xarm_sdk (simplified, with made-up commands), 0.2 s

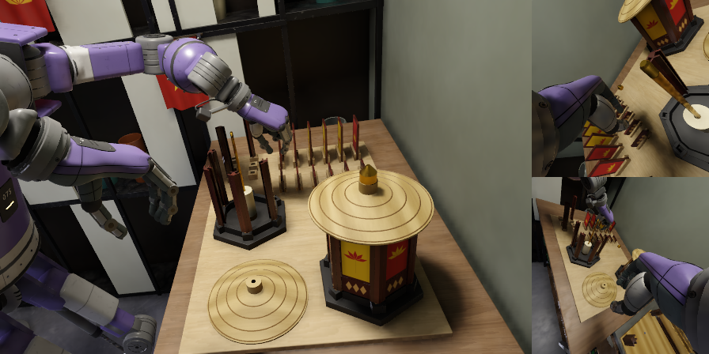R 379 -190 285, 1 0 -100, 77 64 1, 34, tips 15 22 124, 21 72 125, 4 71 125, -12 72 122. L 551 187 154, 8 25 -96, -96 29 0, 8, tips 15 -30 125, 16 -63 125, 6 -44 74, -10 -40 66. Base. Camera 589 -561 564, -8 84 -54, 99 0 -15
right.set_servo_cartesian([379.5, -190.3, 285.3, 179.6, 0.3, 130.0])
right.set_gripper_position(304)
right.move_thumb(14.6, 22.3, 123.9)
right.move_index(20.9, 71.8, 125.2)
right.move_middle(4.1, 71.5, 124.9)
right.move_ring(-12.4, 72.2, 121.7)
left.set_servo_cartesian([551.0, 186.5, 153.8, 179.9, 15.2, -106.9])
left.set_gripper_position(70)
left.move_thumb(15.0, -30.3, 124.5)
left.move_index(15.6, -62.6, 125.4)
left.move_middle(6.4, -43.7, 73.7)
left.move_ring(-9.9, -40.4, 65.6)
base.move(0.0, 0.0, 0.0)

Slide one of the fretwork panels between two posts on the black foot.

right.set_servo_cartesian([379.7, -190.1, 285.6, 179.7, 0.3, 129.9])
right.set_gripper_position(307)
right.move_thumb(14.6, 22.0, 123.9)
right.move_index(20.9, 71.9, 125.2)
right.move_middle(4.1, 71.8, 124.7)
right.move_ring(-12.4, 72.0, 121.7)
left.set_servo_cartesian([550.2, 221.6, 115.0, 180.0, 18.7, -98.2])
left.set_gripper_position(72)
left.move_thumb(14.9, -30.4, 124.5)
left.move_index(15.1, -62.4, 125.2)
left.move_middle(6.4, -43.7, 74.5)
left.move_ring(-9.9, -40.4, 64.9)
base.move(0.1, 0.1, 0.0)
